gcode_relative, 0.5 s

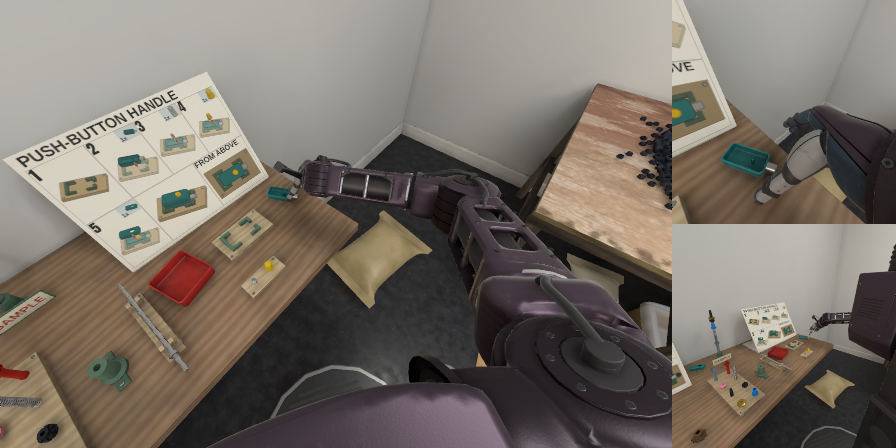R 626 -79 825, 30 45 -84, 83 -55 0, 81, tips 13 -11 103, 20 89 104, 5 90 105, -8 33 56, -18 33 50. Base. Head -18 55. Camera 121 -27 1348, 54 -17 -82, -31 -95 0

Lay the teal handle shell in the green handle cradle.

G91 G1 X-0.7 Y0.8 Z0.7
M100 (base) 15.9 -30.9 3.9
